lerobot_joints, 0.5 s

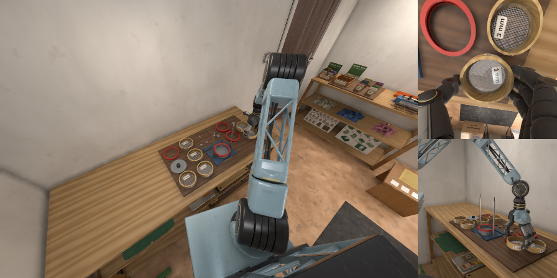R joints 30 47 -3 93 3 41 30, 679 -379 86, 0 0 -100, 44 -90 0, 105, tips 0 -66 176, 30 57 178, 0 62 178, -30 56 178. Torso joints 515. Head -17 48. Camera 16 180 884, 64 -20 -74, -29 -96 0
{"j1.pos": 29.6, "j2.pos": 46.7, "j3.pos": -2.5, "j4.pos": 92.8, "j5.pos": 2.6, "j6.pos": 40.5, "j7.pos": 30.4, "grip.pos": 69, "thumb_x.pos": 0.0, "thumb_y.pos": -66.3, "thumb_z.pos": 176.1, "index_x.pos": 30.3, "index_y.pos": 56.8, "index_z.pos": 178.4, "middle_x.pos": 0.0, "middle_y.pos": 62.2, "middle_z.pos": 178.0, "ring_x.pos": -30.3, "ring_y.pos": 56.0, "ring_z.pos": 178.4, "t1.pos": 514.6, "pan.pos": -17.0, "tilt.pos": 48.0}

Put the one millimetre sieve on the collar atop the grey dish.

{"j1.pos": 32.8, "j2.pos": 38.9, "j3.pos": 2.0, "j4.pos": 91.4, "j5.pos": -2.1, "j6.pos": 50.0, "j7.pos": 13.6, "grip.pos": 59, "thumb_x.pos": 0.0, "thumb_y.pos": -58.6, "thumb_z.pos": 176.3, "index_x.pos": 30.3, "index_y.pos": 54.7, "index_z.pos": 178.4, "middle_x.pos": 0.0, "middle_y.pos": 51.0, "middle_z.pos": 178.0, "ring_x.pos": -30.3, "ring_y.pos": 54.8, "ring_z.pos": 178.4, "t1.pos": 514.6, "pan.pos": -17.1, "tilt.pos": 48.0}
